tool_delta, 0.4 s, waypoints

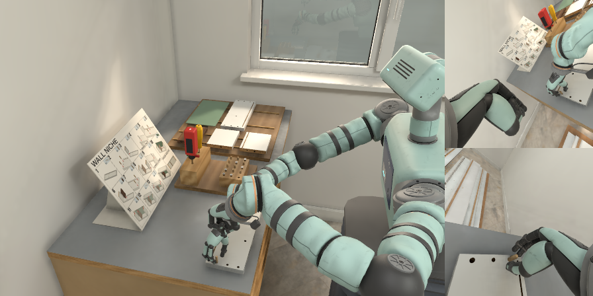R -31 869 779, 2 100 -1, -83 1 -56, 20, tips 13 23 105, 20 56 106, 5 55 105. L -10 648 653, 0 100 0, 82 0 -57, 0, tips 18 -37 68, 14 -41 105, 5 -36 62. Base. Camera 912, -1 52 85, 100 2 0

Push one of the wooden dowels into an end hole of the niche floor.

R500501485499499500501t500500500i500500500m500500500 L500500500t500499500i500500501m500500501 B500500500
